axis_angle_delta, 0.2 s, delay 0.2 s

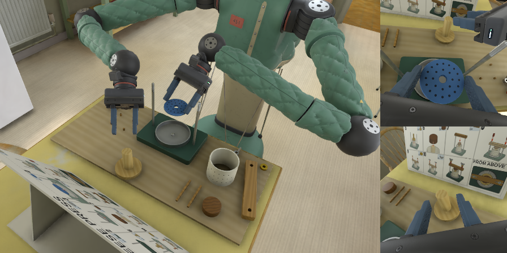R 863 -75 132, 69 51 -51, 59 -80 0, 46. L 688 -8 146, 71 -14 -69, -19 -98 0, 78. Base. Camera 1281 327 704, -65 -31 -69, -50 86 9

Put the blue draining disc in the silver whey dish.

right position: 2.8 2.8 -1.0; rotation: 0.37 -0.22 0.90 1.1
left position: 2.3 1.0 -6.8; rotation: 0.04 0.43 0.90 0.3; gripper: 7.3
base: 0.0 0.0 0.0
